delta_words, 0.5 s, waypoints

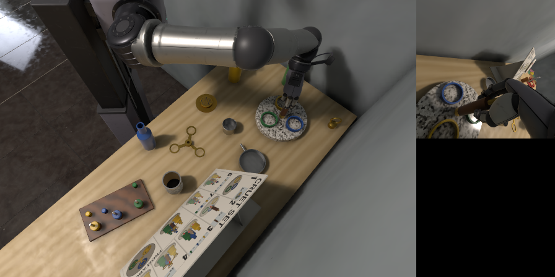R 267 749 474, 0 100 1, -31 1 -95, 14, tips 10 23 104, 20 51 106, 5 50 105, -8 34 50. Base. Camera 873, 0 91 42, 100 0 0

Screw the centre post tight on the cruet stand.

R right 0 cw 71 close 14t505515496i498492497m500496498r500502498 B500500500
